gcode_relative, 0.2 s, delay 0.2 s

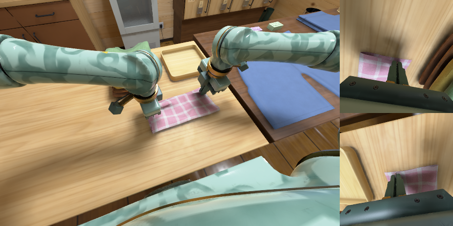R 465 -245 19, 17 3 -98, -98 -10 -17, 3. L 445 -22 19, 17 1 -98, 98 11 17, 3. Base. Head -18 60. Camera 200 -21 403, 47 -15 -87, -31 -95 0

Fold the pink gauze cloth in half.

T1 G91 G1 X1.9 Y0.5 Z0.4 A0.0 B0.0 C0.0 S15.7
T2 G91 G1 X1.6 Y3.1 Z0.3 A0.0 B0.0 C0.0 S15.7
